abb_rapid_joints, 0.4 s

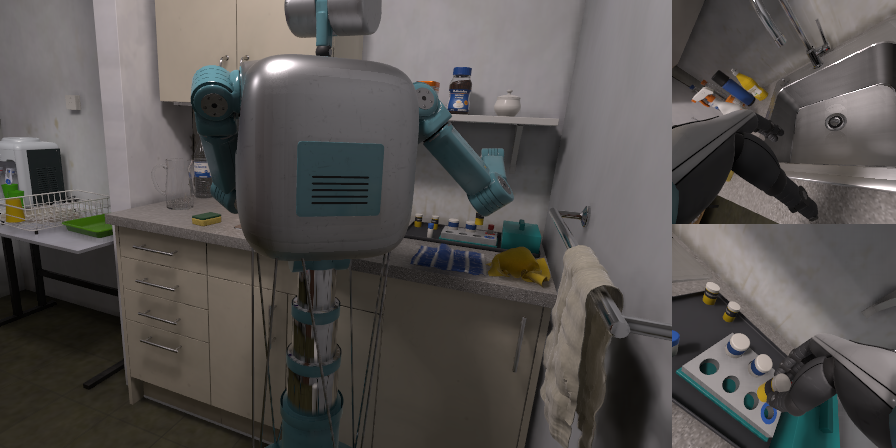R joints -19 39 50 100 40 -73 7, 285 -652 414, 0 0 -100, 80 -60 0, 21, tips 15 27 124, 22 63 126, 4 63 125. L joints 33 -3 -55 106 -7 -105 53, 408 -39 436, 0 0 -100, -100 0 0, 96, tips 15 12 123, 21 -106 124, 4 -106 125. Torso joints 463. Base. Camera -947 229 706, 93 -27 -25, -26 -96 5
T_ROB_R: MoveAbsJ [-19.4,39.4,49.8,99.6,40.4,-72.7,6.6], vmax, fine, tool0;
T_ROB_R: g_MoveTo 21.1;
T_ROB_R: Set_thumb [14.8,26.9,124.3];
T_ROB_R: Set_index [21.9,63.0,125.8];
T_ROB_R: Set_middle [4.0,63.0,125.5];
T_ROB_L: MoveAbsJ [32.7,-3.4,-55.2,105.9,-7.3,-105.0,53.0], vmax, fine, tool0;
T_ROB_L: g_MoveTo 96.0;
T_ROB_L: Set_thumb [15.1,11.9,123.1];
T_ROB_L: Set_index [21.2,-105.6,124.3];
T_ROB_L: Set_middle [4.1,-106.2,125.3];
Set_torso [462.7];
Set_base [0.0,0.0,0.0];

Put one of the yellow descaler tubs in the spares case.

T_ROB_R: MoveAbsJ [-19.4,36.3,47.5,96.8,38.8,-67.8,4.8], vmax, fine, tool0;
T_ROB_R: g_MoveTo 6.7;
T_ROB_R: Set_thumb [15.7,37.1,122.0];
T_ROB_R: Set_index [21.2,55.2,123.7];
T_ROB_R: Set_middle [3.9,60.7,124.7];
T_ROB_L: MoveAbsJ [32.7,-3.3,-55.2,106.0,-7.4,-105.0,53.1], vmax, fine, tool0;
